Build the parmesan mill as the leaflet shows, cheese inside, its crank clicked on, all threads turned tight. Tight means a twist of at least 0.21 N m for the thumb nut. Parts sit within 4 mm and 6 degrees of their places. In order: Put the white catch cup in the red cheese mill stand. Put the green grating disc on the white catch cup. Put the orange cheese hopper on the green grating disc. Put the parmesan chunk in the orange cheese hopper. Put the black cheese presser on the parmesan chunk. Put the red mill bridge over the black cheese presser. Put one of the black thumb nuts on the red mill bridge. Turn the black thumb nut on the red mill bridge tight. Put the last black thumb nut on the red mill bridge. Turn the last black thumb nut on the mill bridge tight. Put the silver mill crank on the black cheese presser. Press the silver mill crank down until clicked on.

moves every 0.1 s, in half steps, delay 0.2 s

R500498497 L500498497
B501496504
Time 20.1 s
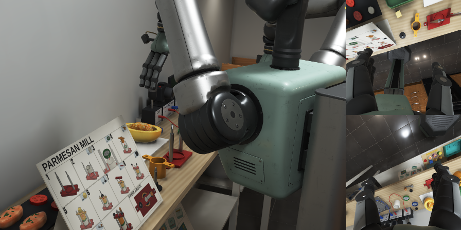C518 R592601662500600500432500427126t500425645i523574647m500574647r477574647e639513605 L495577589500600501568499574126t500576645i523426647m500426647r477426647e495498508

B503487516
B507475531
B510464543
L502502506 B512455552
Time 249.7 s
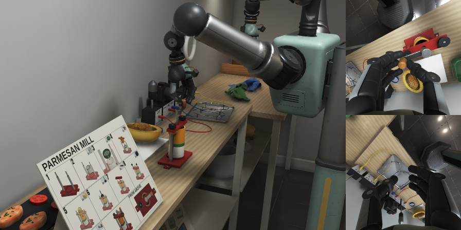C518 R597591820500600500555500417024t500478644i523520646m500520646r477519646e658508775 L513615668519598506426519436015t500515645i523491645m500483648r477493645e513531591

L500504498
L500504498t500491497i500501500m500513495
L500504498r500501500
L500504498
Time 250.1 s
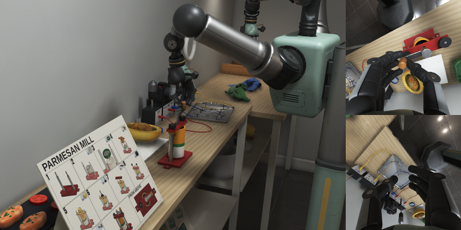C518 R597591820500600500555500417024t500478644i523520646m500520646r477519646e658508775 L513617668520598506426519436015t500515645i523491645m500483648r477493645e512532591

L500506498
L502506496502502500500
L502506494
L502506494502500500500t500493497i500499500m500512496r500499500
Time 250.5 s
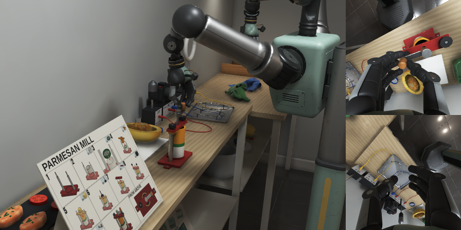C518 R597591820500600500555500417024t500478644i523520646m500520646r477519646e658508775 L512618668520598506426519436014t500515645i523492645m500483647r477493645e512533591

L500502492504498498500
L498496492506500498500m500511496
L500496494m500513495
L502498496502500500500t500492497
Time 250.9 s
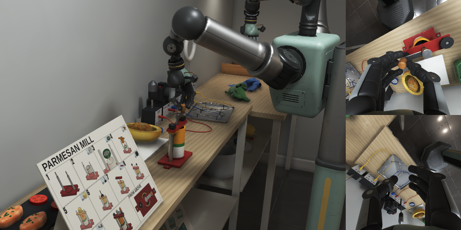C518 R597591820500600500555500417024t500478644i523520646m500520646r477519646e658508775 L512619667520598508426521436015t500515645i523491645m500483648r477493645e512534589

Lt500491497i500501500m500514495r500501500
hold
Lt500493498m500511497
Lt500498499m500504499r500499500
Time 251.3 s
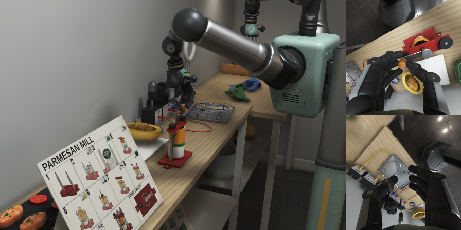C518 R597591820500600500555500417024t500478644i523520646m500520646r477519646e658508775 L512619666521597510426522437014t500515645i523491645m500483648r477493645e512535587

Lt500501500i500499500m500500499
Li500498500m500500499r500498500
Lt500501500m500500499r500498500
Lt500501500i500497500m500499500r500498500
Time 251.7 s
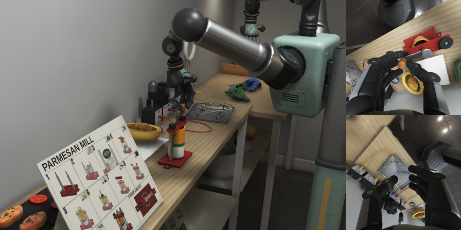C518 R597591820500600500555500417024t500478644i523520646m500520646r477519646e658508775 L512619666521597510426522437016t500516645i523492645m500482648r477493645e512535587

Lt500504500i500496500m500497500r500496500
Lt500507500i500492501m500494500r500491501
Lt500508499i500490501m500494499r500488501
Li500491501m500497499r500490501
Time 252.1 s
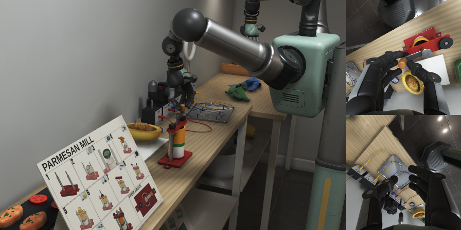C518 R597591820500600500555500417024t500478644i523520646m500520646r477519646e658508775 L512619666521597510426522437020t500517645i523489645m500480648r477490645e512535587

Lt500503500m500500499
Lt500501500m500502500r500497501
Lm500502500
Li500499500
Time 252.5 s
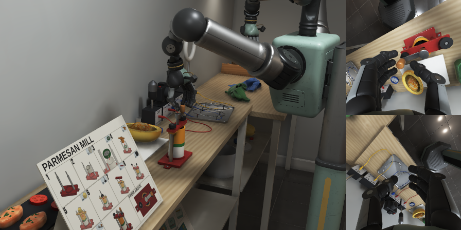C518 R597591820500600500555500417024t500478644i523520646m500520646r477519646e658508775 L512619666521597510426522437032t500524645i523478646m500475647r477479646e512535587

Lr500499500
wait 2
L502482498
L498466492500500502500e512480497
L486472469495500512500e519470489
L477488443489500521500e525466483
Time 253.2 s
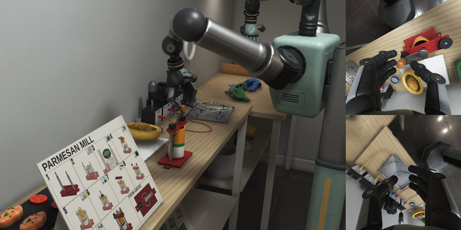C518 R597591820500600500555500417024t500478644i523520646m500520646r477519646e658508775 L512618666521597510426522437030t500525645i523477646m500477647r477477647e512534587

L470498433487500525500e523474477
L473504439489500523500e515488479
L482518461493500514500
L493530484496500506500
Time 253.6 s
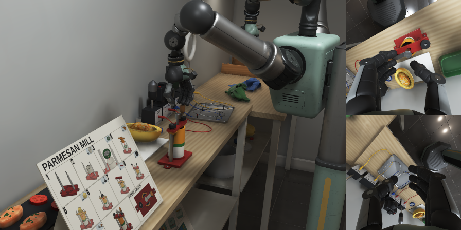C518 R597591820500600500555500417024t500478644i523520646m500520646r477519646e658508775 L507614656508600504424509436030t500525645i523477646m500477647r477477647e517528582

L502528496
L506518504
L508514506
L510514503
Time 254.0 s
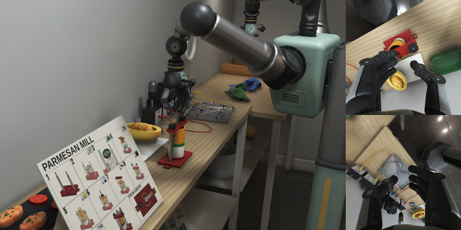C518 R597591820500600500555500417024t500478644i523520646m500520646r477519646e658508775 L504620651501600500424501436030t500525645i523477646m500477647r477477647e517530581

L508516500
L502518498m500495502
L500518496m500492504
Lm500490505
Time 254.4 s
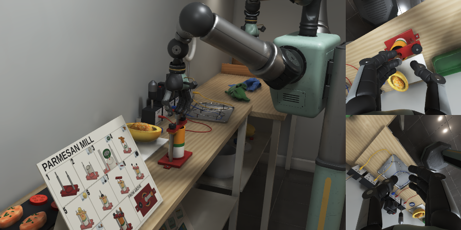C518 R597591820500600500555500417024t500478644i523520646m500520646r477519646e658508775 L506622653501600501424501436024t500525645i523477646m500483644r477477647e516531582

Lm500488506
Lm500486506
L500512494t500502500i500498500m500483507r500498500
L498504494t500505500i500494500m500477506r500495500
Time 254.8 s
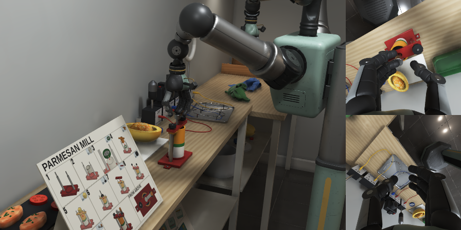C518 R597591820500600500555500417024t500478644i523520646m500520646r477519646e658508775 L506622653501600501424502436023t500525645i523477646m500484643r477477647e516531582

L498496492t500509500i500491500m500472505r500492500
L495490490t500509500i500492500m500469504r500492500
L496480492t500506500m500472502
L498460494m500494499e514478499
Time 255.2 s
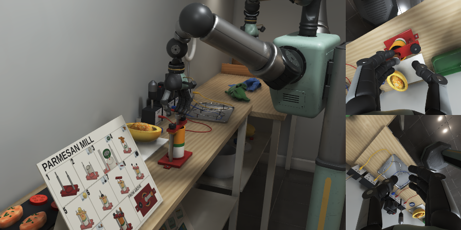C518 R596591820500600500555500417024t500478644i523520646m500520646r477519646e658508775 L505621652501600501424502435042t500530645i523471646m500470647r477471647e516531581

L494444494m500510498e524460501
L465454482500504502500m500515498e522464499
L432470470500506502500e510484497
L414484462500506500500e500498502
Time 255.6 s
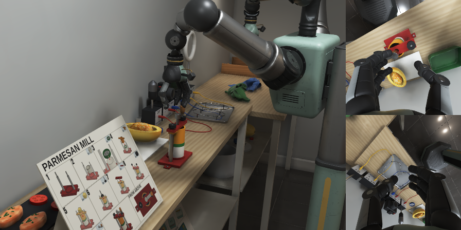C518 R597591820500600500555500417024t500478644i523520646m500520646r477519646e658508775 L502612651501600501423501436057t500534645i523468646m500459647r477467647e520526580

L406490459500506500500e496502508
L408490459500508502500e495500514
L410488459498508502500
L412488461498508502500
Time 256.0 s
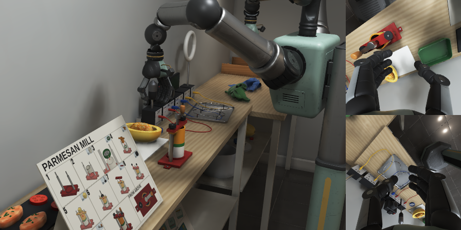C518 R596591820500600500555500417024t500478644i523520646m500520646r477519646e658508775 L483609642501600501420501440050t500534645i523467646m500466646r477467647e521524580

L418490464500508502500
L432492472500506502500
L453494478
L477494489
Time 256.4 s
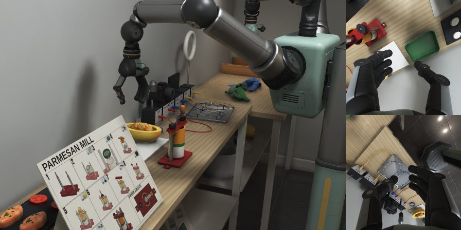C518 R597591820500600500555500417024t500478644i523520646m500520646r477519646e658508775 L464607634501600500417501445050t500534645i523467646m500466646r477467647e519524584

hold
L504498498
hold
hold
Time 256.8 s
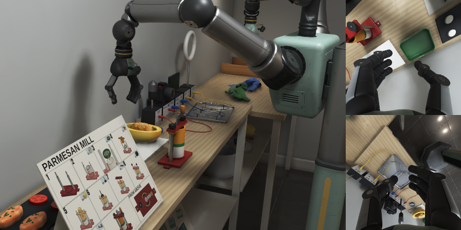C518 R597591820500600500555500417024t500478644i523520646m500520646r477519646e658508775 L459606632500600500416500445050t500534645i523467646m500466646r477467647e518524587

hold
L502500500
hold
hold
